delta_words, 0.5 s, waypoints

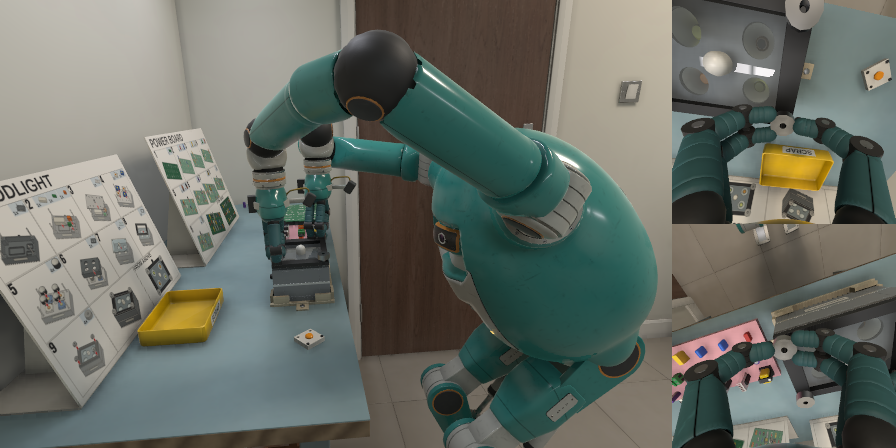R -44 276 834, 0 100 0, -19 0 -98, 16, tips 0 -18 129, 12 15 130, -12 15 130. L -124 277 696, 0 100 0, 18 0 -98, 15, tips 0 17 129, 12 -15 130, -12 -14 130. Base. Camera 365, -1 28 96, 100 3 0

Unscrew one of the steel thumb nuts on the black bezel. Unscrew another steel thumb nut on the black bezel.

R left 1 down 1 near 1 cw 13 open 8t500497500i500504500m500503500 L down 1 away 1 cw 13 open 8t500503500i500496500m500496500 B500500500
